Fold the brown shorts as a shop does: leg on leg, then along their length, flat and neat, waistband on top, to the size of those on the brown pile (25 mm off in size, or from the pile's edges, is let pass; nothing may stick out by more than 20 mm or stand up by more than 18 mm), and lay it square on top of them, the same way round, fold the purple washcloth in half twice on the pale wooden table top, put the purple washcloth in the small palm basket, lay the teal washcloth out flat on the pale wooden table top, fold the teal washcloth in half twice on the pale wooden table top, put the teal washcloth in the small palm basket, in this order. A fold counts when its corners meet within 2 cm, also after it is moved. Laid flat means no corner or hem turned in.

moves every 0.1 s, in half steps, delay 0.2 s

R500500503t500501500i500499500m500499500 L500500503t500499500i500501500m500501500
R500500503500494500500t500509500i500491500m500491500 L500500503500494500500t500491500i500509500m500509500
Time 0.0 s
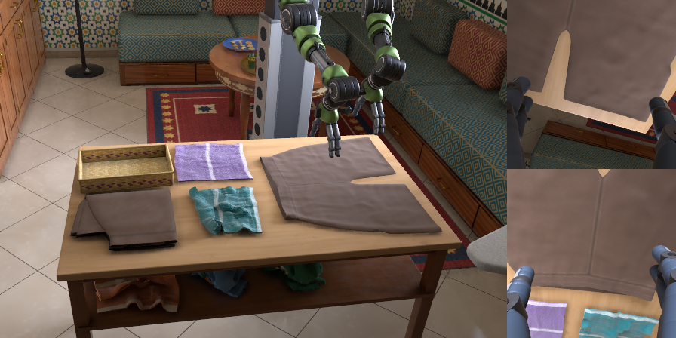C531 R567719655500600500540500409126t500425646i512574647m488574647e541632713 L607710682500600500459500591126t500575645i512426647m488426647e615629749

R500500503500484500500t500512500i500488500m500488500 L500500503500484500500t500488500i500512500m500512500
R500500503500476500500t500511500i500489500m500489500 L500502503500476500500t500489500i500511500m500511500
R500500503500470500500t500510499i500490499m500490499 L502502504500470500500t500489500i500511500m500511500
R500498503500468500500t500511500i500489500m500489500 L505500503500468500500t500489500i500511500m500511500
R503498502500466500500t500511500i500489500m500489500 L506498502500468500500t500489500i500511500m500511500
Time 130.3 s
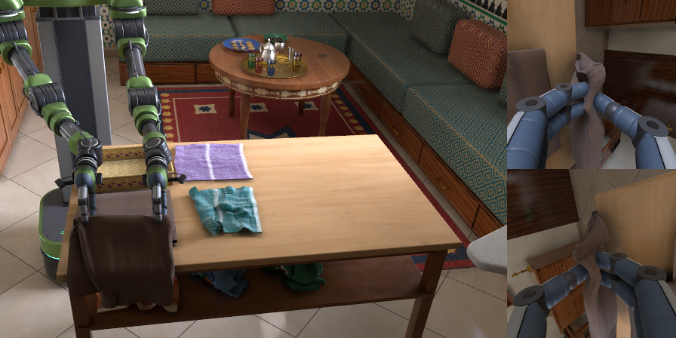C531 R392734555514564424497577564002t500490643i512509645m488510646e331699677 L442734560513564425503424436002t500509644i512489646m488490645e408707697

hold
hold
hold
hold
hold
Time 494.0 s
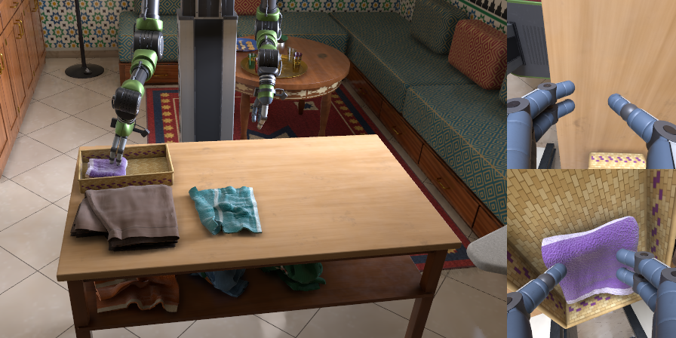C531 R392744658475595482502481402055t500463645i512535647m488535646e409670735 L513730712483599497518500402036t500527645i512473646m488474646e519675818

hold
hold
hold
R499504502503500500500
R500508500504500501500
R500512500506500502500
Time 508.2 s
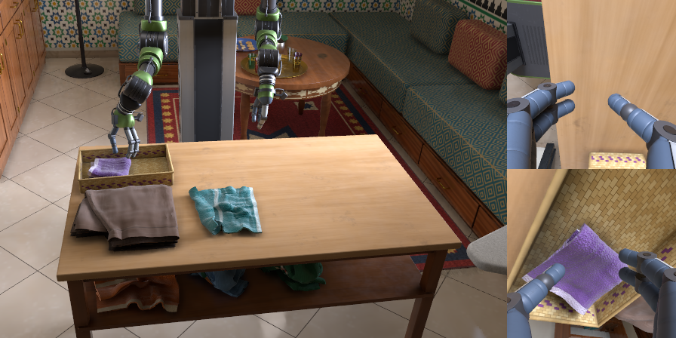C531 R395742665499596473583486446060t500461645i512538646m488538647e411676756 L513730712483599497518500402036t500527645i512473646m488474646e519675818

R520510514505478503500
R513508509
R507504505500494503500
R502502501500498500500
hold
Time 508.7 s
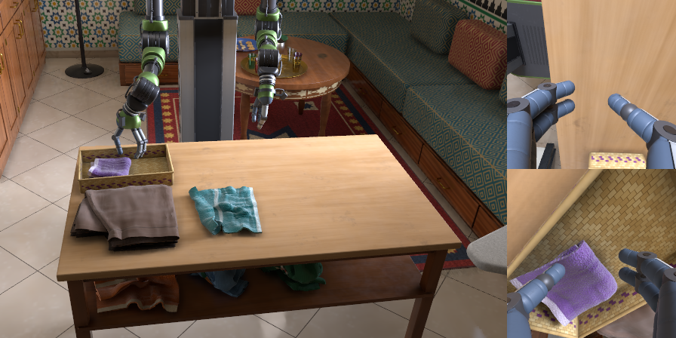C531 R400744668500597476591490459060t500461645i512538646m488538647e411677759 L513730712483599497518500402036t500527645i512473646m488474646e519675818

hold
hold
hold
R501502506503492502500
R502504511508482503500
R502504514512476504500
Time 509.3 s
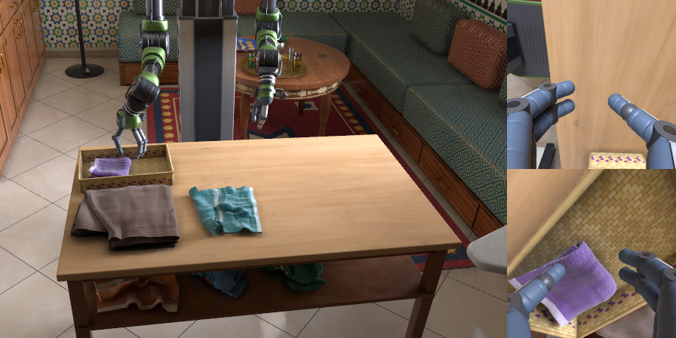C531 R400744668500597476591490460060t500461645i512538646m488538647e411677759 L513730712483599497518500402036t500527645i512473646m488474646e519675818

R503504517515472503500
R503506517517470504500
R505506518518470503500
R505506518518470503500
R506506516517470504500
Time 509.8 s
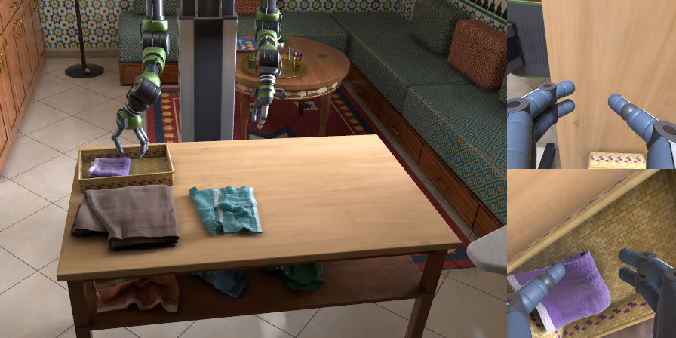C531 R400744671501599487598496479060t500461645i512538646m488538647e412677760 L513730712483599497518500402036t500527645i512473646m488474646e519675818

R504506515514472505500
R502506514512476504500
R502510511509484501500
R501514506
R500518503
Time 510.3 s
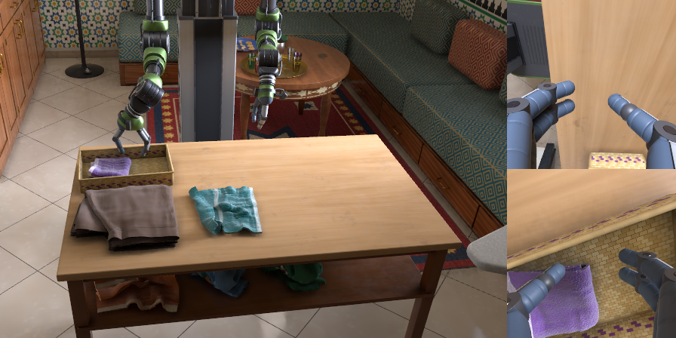C531 R401745674500600498600500498060t500461645i512538646m488538647e412677760 L513730712483599497518500402036t500527645i512473646m488474646e519675818

R500518500
R500518500
R500516500
R501512498
R503508495
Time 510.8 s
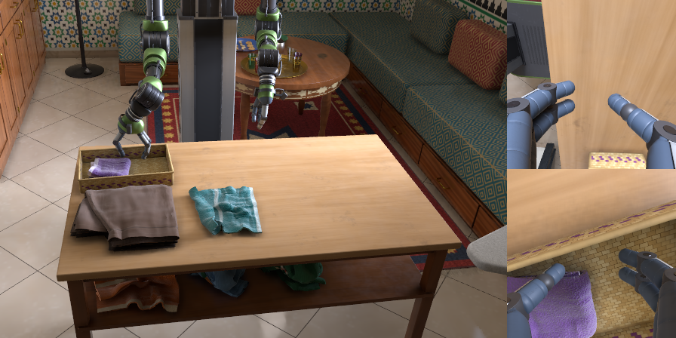C531 R401749675500600501600500502060t500461645i512538646m488538647e412677759 L513730712483599497518500402036t500527645i512473646m488474646e519675818

R503504492
R504504491
R502504490
R503504492
R501502496
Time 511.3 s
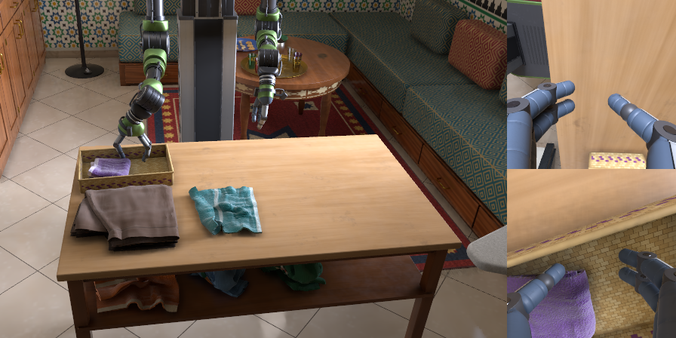C531 R402750673500600500600500502060t500461645i512538646m488538647e412677757 L513730712483599497518500402036t500527645i512473646m488474646e519675818

R501502498
hold
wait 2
R500504500
R500506500
R501506498
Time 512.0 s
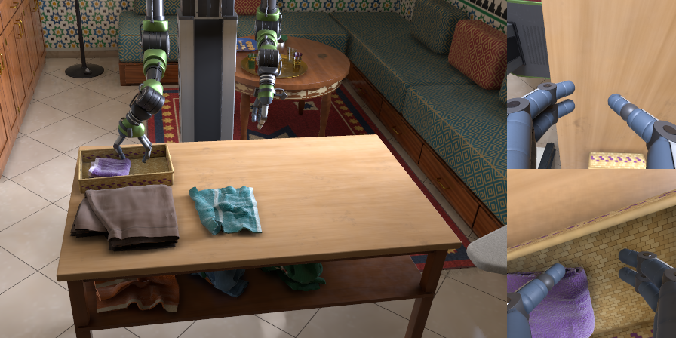C531 R402751672500600500600500502060t500461645i512538646m488538647e412676756 L513730712483599497518500402036t500527645i512473646m488474646e519675818

R503504500
R504504501
R506502502
R509502501
R509502501
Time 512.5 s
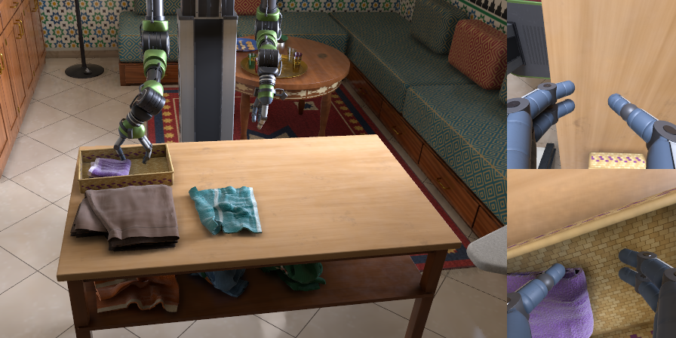C531 R403752672500600500600500502060t500461645i512538646m488538647e412676755 L513730712483599497518500402036t500527645i512473646m488474646e519675818

R509502501
R509502501
R507502500
hold
hold
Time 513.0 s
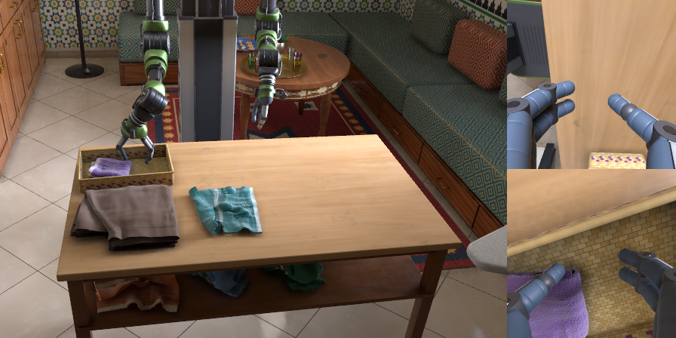C531 R405752672500600500600500502060t500461645i512538646m488538647e413676755 L513730712483599497518500402036t500527645i512473646m488474646e519675818

hold
R500494503
R499488504
R498482506
R498480506
R498480506
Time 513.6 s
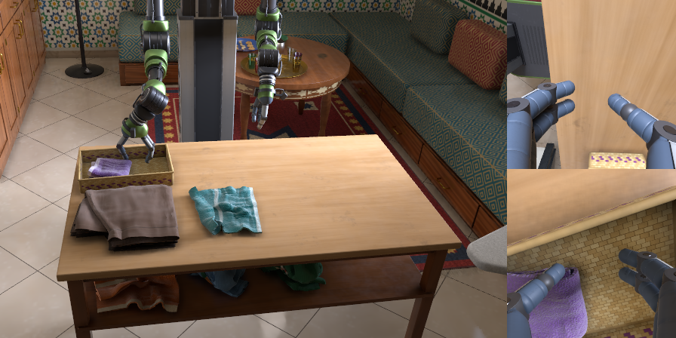C531 R405750672500600500600500502060t500461645i512538646m488538647e413676755 L513730712483599497518500402036t500527645i512473646m488474646e519675818

R497482505
R493484500500500497500
R489484492
R483484486499500494500
R479484481497500493500
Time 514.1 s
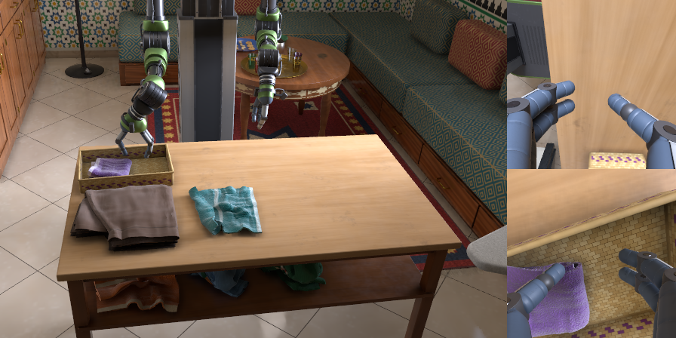C531 R404746672501600500600499501060t500461645i512538646m488538647e413677757 L513730712483599497518500402036t500527645i512473646m488474646e519675818

R476484476499500492500
R471484472499500492500
R465486466499500492500
R462488461499500492500
R458492458499500492500
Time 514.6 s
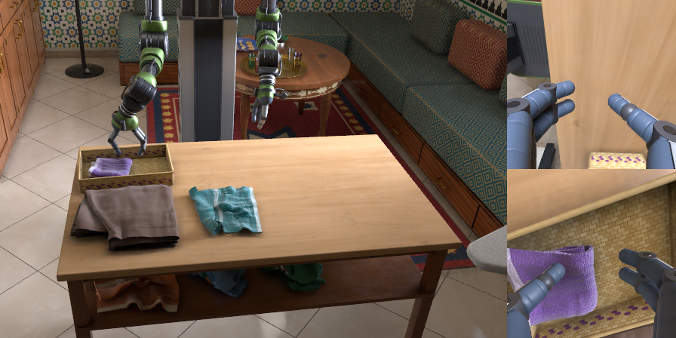C531 R399742667507600499600493502060t500461645i512538646m488538647e411676754 L513730712483599497518500402036t500527645i512473646m488474646e519675818

R458494456497500490500
R458498456499500492500
R458500456497500493500
R461502458497500493500
R465502463497500493500
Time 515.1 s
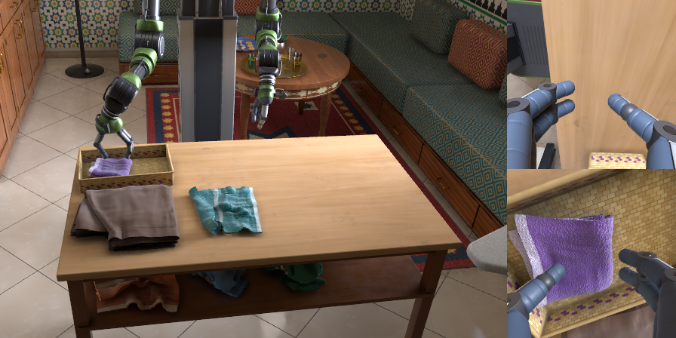C531 R390740657514599498599486502060t500461645i512538646m488538647e408673745 L513730712483599497518500402036t500527645i512473646m488474646e519675818

R478502475
R490500490
hold
hold
hold
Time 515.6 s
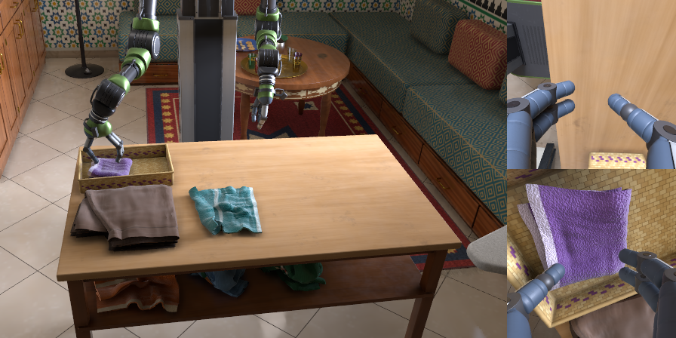C531 R384740650518598497598482502060t500461645i512538646m488538647e405670737 L513730712483599497518500402036t500527645i512473646m488474646e519675818

R500508500
R501516498
R500522497
R501524498
R501524498
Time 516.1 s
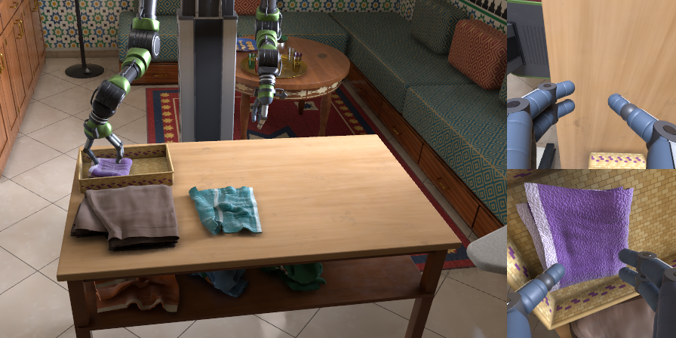C531 R384741650517598497598483502060t500461645i512538646m488538647e405670736 L513730712483599497518500402036t500527645i512473646m488474646e519675818

R501522498
R501514496
R499506494
R500502493
R500502493
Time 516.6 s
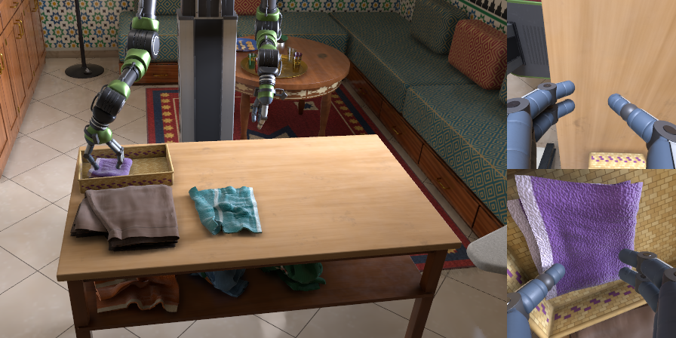C531 R384746650517598497598483502060t500461645i512538646m488538647e405669734 L513730712483599497518500402036t500527645i512473646m488474646e519675818

R501502491
R500502493
R500500493
R499500494
hold
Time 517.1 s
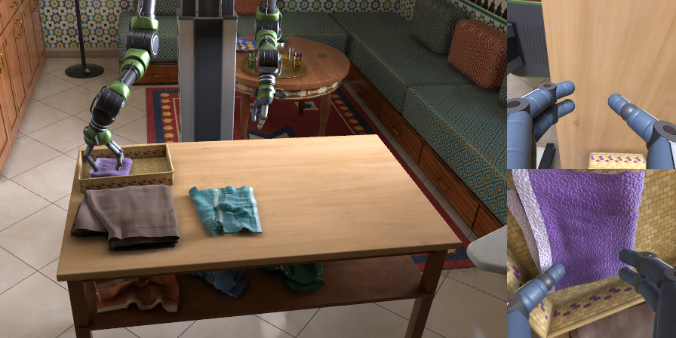C531 R384747647517598497598483502060t500461645i512538646m488538647e404668732 L513730712483599497518500402036t500527645i512473646m488474646e519675818

hold
R500500500
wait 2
R500504500
R501506498
R501506496
R499504494
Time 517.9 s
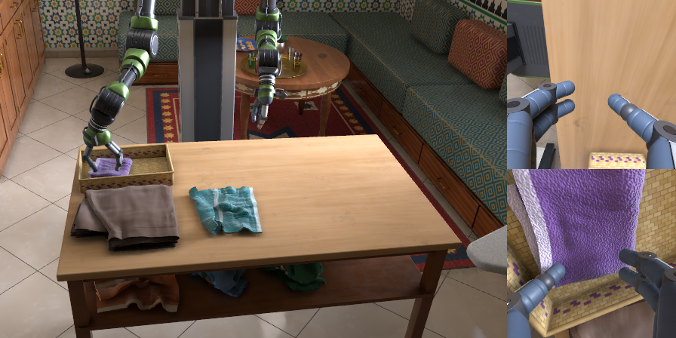C531 R384746646517598497598483502060t500461645i512538646m488538647e404667731 L513730712483599497518500402036t500527645i512473646m488474646e519675818

R500502493
R500500493
R499500492
R499502492
R499502494
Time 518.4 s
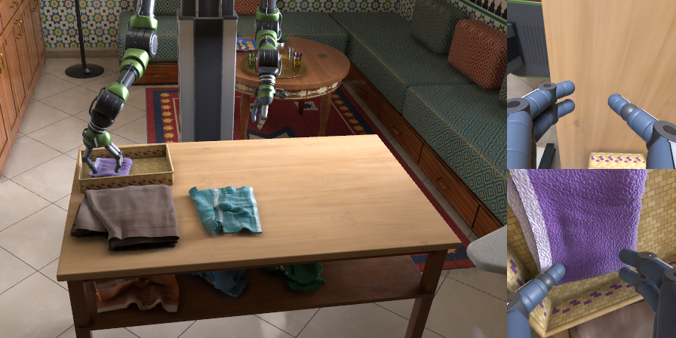C531 R384747645517598497598483502060t500461645i512538646m488538647e404666729 L513730712483599497518500402036t500527645i512473646m488474646e519675818

R501502496
R500500497
hold
R500500500
hold
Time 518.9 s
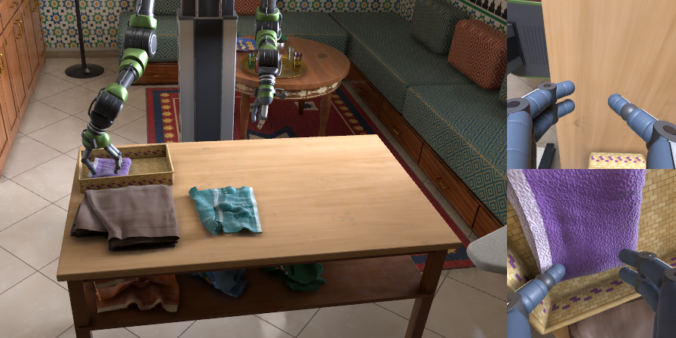C531 R384747643517598497598483502060t500461645i512538646m488538647e404665727 L513730712483599497518500402036t500527645i512473646m488474646e519675818

hold
R501502498
R501502496
R502502494
R502500494
R500492497
R500484500
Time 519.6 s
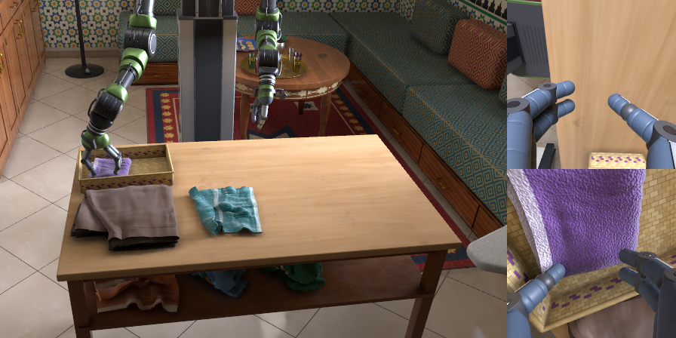C531 R384747642517598497598483502060t500461645i512538646m488538647e404665726 L513730712483599497518500402036t500527645i512473646m488474646e519675818

R499474502
R502470501
R502470501
R502476501
R500484500
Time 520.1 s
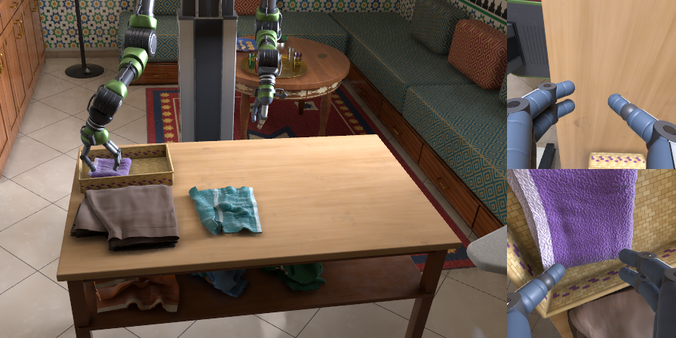C531 R384742642517598497598483502060t500461645i512538646m488538647e404665727 L513730712483599497518500402036t500527645i512473646m488474646e519675818

hold
hold
hold
R497498508500508500500
R492496514498518499500
R489492519497526498500
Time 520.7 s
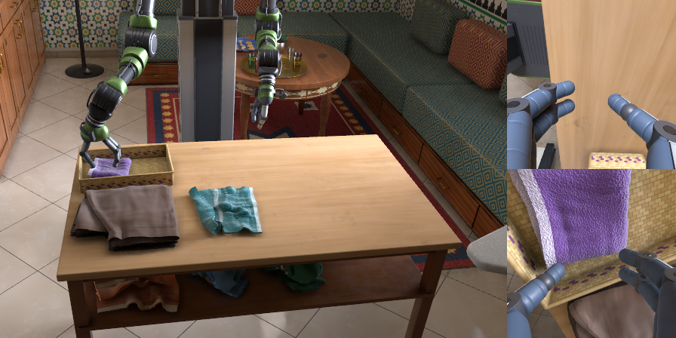C531 R384740642517598497598483502060t500461645i512538646m488538647e404666727 L513730712483599497518500402036t500527645i512473646m488474646e519675818

R488492524495528497500
R486490527496532495500
R485492528496534495500
R484492530496536495500
R484492530496538495500
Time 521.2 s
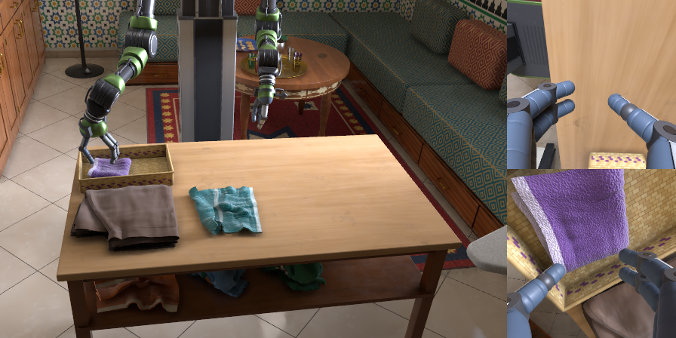C531 R381738645518598492597481484060t500461645i512538646m488538647e403668731 L513730712483599497518500402036t500527645i512473646m488474646e519675818

R480492532495540494500
R479494534495540494500
R479496537495542494500
R479498537495542497500
R481500538495542497500
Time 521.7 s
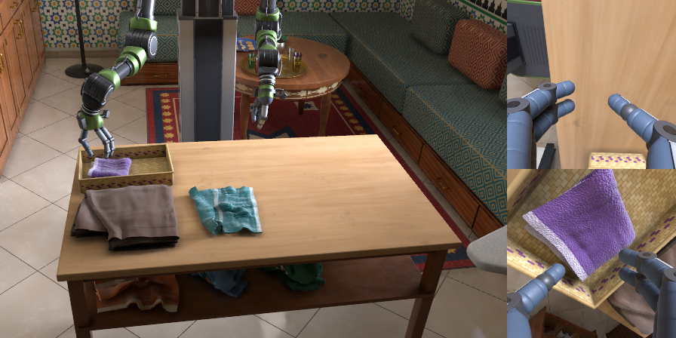C531 R377736651519597483588476460060t500461645i512538646m488538647e402671738 L513730712483599497518500402036t500527645i512473646m488474646e519675818

R478500538496542495500
R478502538495542494500
R478504538495540494500
R479506537496538495500
R480504535496536495500
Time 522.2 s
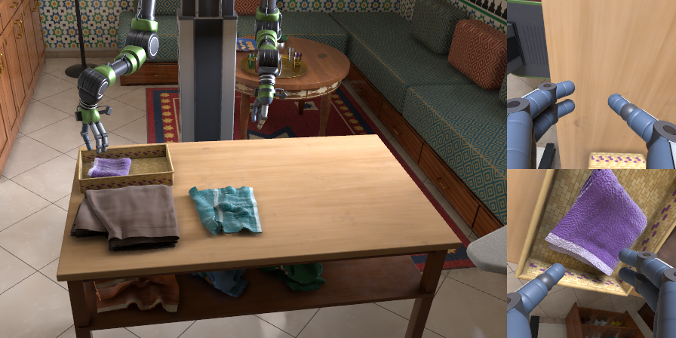C531 R373735659515595474569471434060t500461645i512538646m488538647e402673745 L513730712483599497518500402036t500527645i512473646m488474646e519675818

R481506533495534497500
R483506532495530497500
R482508529497528498500
R486506524498524496500
R490504518498516499500
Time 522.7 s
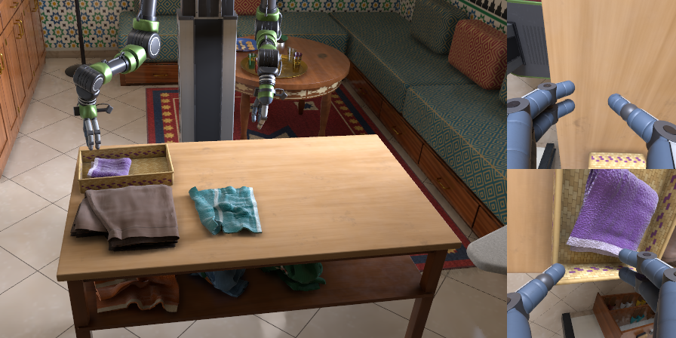C531 R367736667510594466546465418060t500461645i512538646m488538647e402675752 L513730712483599497518500402036t500527645i512473646m488474646e519675818

R496502509498508499500
hold
hold
R502502501
hold
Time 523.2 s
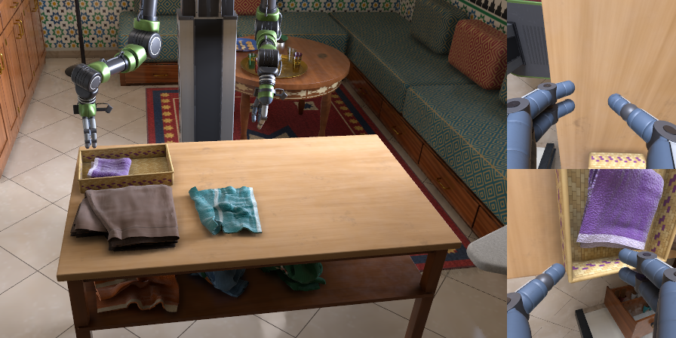C531 R365737670507593463534463413060t500461645i512538646m488538647e402676754 L513730712483599497518500402036t500527645i512473646m488474646e519675817

R511502505
R519502511501502498500
R532502517501504498500
R541502522500506497500
R548504526500506497500
R551504528500506497500
R550504526500506497500
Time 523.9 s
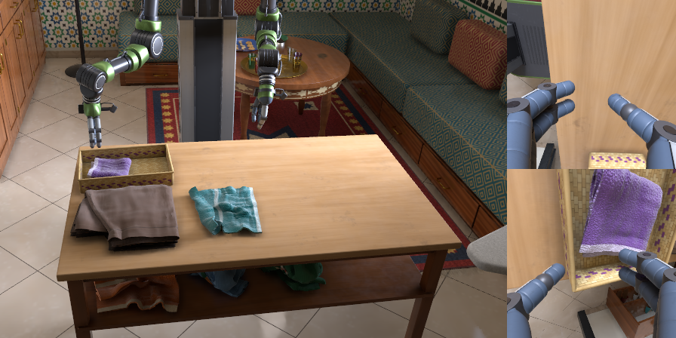C531 R370737673507593463532463413060t500461645i512538646m488538647e404676757 L513730712483599497518500402036t500527645i512473646m488474646e519675818

R546504525501506498500
R539504520501504498500
R532502517501504498500
R519502511
R508502506
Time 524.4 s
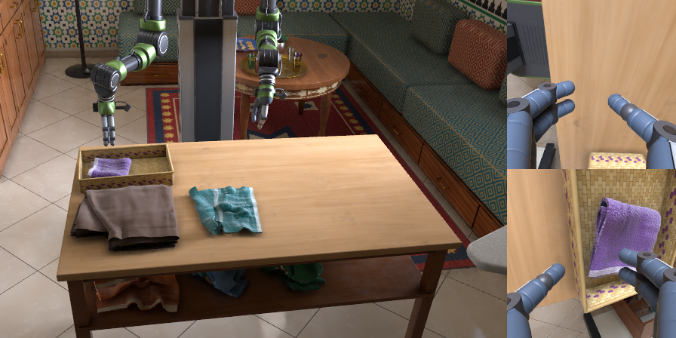C531 R380738678507593464527463411060t500461645i512538646m488538647e408678765 L513730712483599497518500402036t500527645i512473646m488474646e519675817

hold
hold
R508500486
R515500472
R523500457501502498500
R526502452
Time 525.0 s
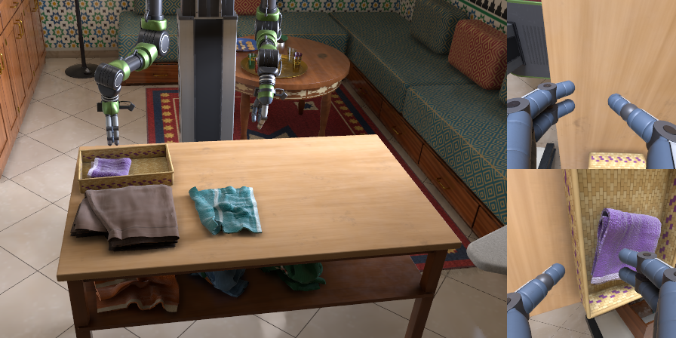C531 R383738679507593464526463411060t500461645i512538646m488538647e409678766 L513730712483599497518500402036t500527645i512473646m488474646e519675817

R527504448
R527506448503502500500
R524506448
R522508452503502500500
R520512458
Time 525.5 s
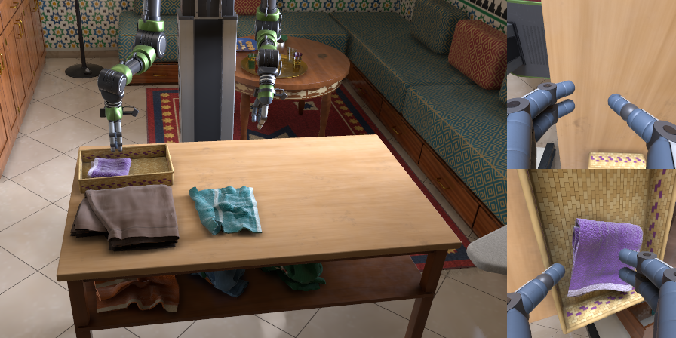C531 R389739668507593465524464410060t500461645i512538646m488538647e407676756 L513730712483599497518500402036t500527645i512473646m488474646e519675817

R518514464
R513514470500502500500
R510512475
R508514486
R503518495501500498500
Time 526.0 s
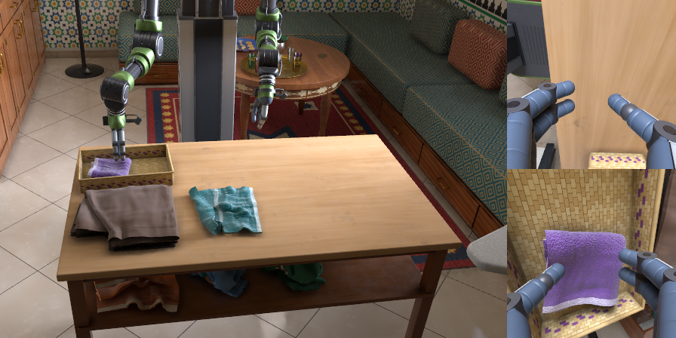C531 R393741658506594466523466409060t500461645i512538646m488538647e407674746 L513730712483599497518500402036t500527645i512473646m488474646e519675818

R502524501
R500526503
R502526501
R500522500
R500514500
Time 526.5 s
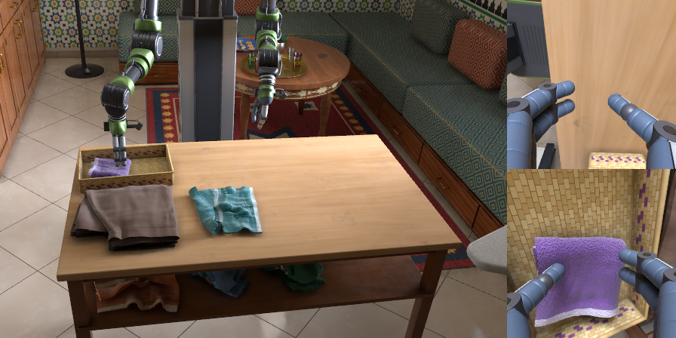C531 R394745656507594467523466409060t500461645i512538646m488538647e406673743 L513730712483599497518500402036t500527645i512473646m488474646e519675818

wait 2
R500502503
Rt500499500
hold
R503502502
R506502502
R509502501
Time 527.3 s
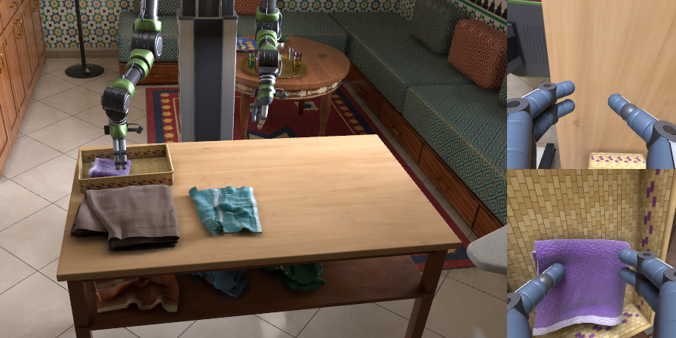C531 R394748656507594467523466409060t500461645i512538646m488538647e406672742 L513730712483599497518500402036t500527645i512473646m488474646e519675818

R510502502
R512502501
R512502501
R512502501
R510502502
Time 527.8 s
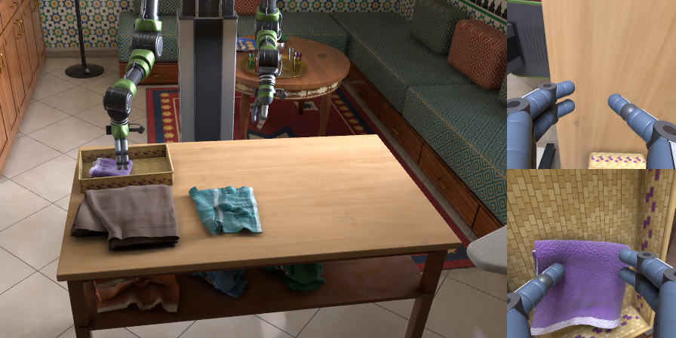C531 R396748656507594467523466409060t500461645i512538646m488538647e407673742 L513730712483599497518500402036t500527645i512473646m488474646e519675818

hold
hold
hold
R498502499503506502500
R497504498509514504500
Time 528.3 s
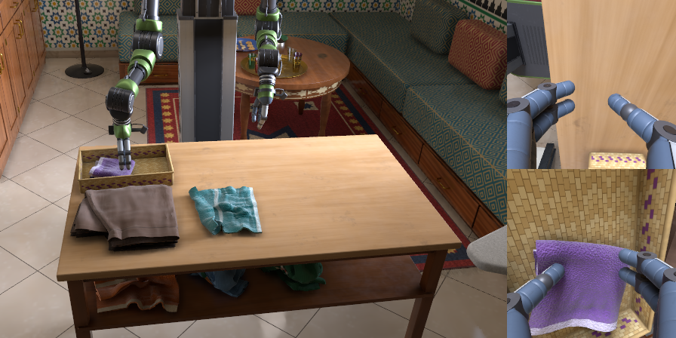C531 R398748656507594467523466409060t500461645i512538646m488538647e407673743 L513730712483599497518500402036t500527645i512473646m488474646e519675818

R496506495513520506500
R497508498515524506500
R495508497517526507500
R494508498519528508500
R492506497519528508500
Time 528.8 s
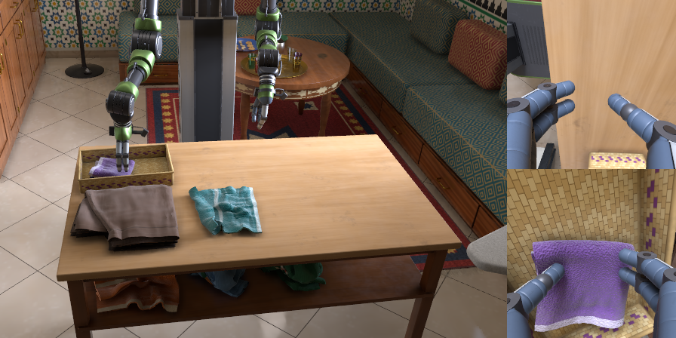C531 R397749656499597474512475404060t500461645i512538646m488538647e407671737 L513730712483599497518500402036t500527645i512473646m488474646e519675818

R494506498519528508500
R494506498517526507500
R494508498517526507500
R494506498515522506500
R496504499514520505500
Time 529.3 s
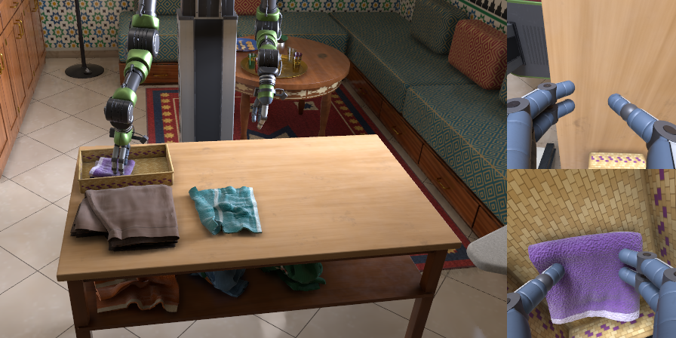C531 R395750655490599488494488401060t500461645i512538646m488538647e407665725 L513730712483599497518500402036t500527645i512473646m488474646e519675818

R503504502
R509504504t500499501
R518502505500498500500
R524502507500496500500
R530502509500492500500t500499500
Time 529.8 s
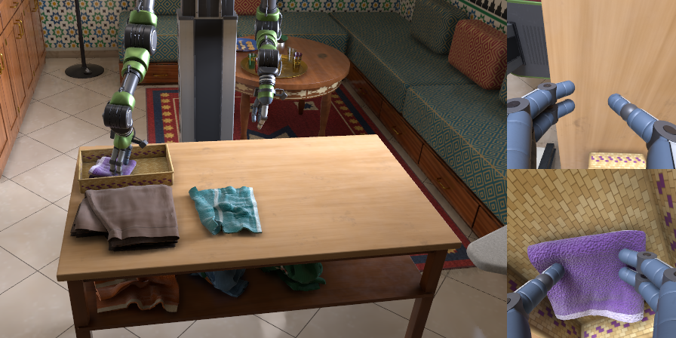C531 R395751655486599499481496402060t500461646i512538646m488538647e406659716 L513730712483599497518500402036t500527645i512473646m488474646e519675818

R532502510500490500500
R535504512500486500500
R537502514500486500500
R538502515500484500500
R538502515498484499500
